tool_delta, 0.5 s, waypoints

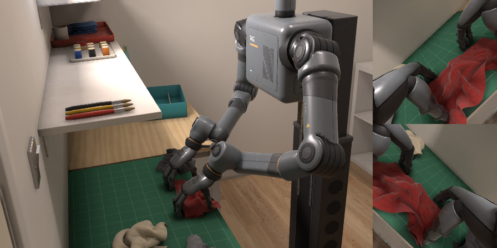R -57 784 1349, 2 100 2, -92 3 -40, 90, tips 17 -6 124, 28 99 125, 6 102 124, -17 98 121. L -19 786 1186, 0 100 1, 99 0 10, 88, tips 17 6 124, 28 -97 126, 6 -101 124, -17 -99 121. Base. Camera 1581, -2 38 93, 100 6 0

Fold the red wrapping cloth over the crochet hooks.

R501502501500500499460t501529502i499484502m500490501r500497500 L502497502499500501459t501469502i500512501m500511501r500505500 B500500500
